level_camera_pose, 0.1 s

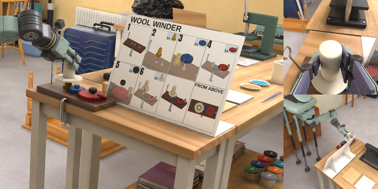R -204 344 1425, 37 55 75, 90 0 -44, 35. Base. Camera 467, 3 29 96, 99 -10 0
R449586606537555575590500456035 B500500500

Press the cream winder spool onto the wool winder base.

R449588606537555575590500456000
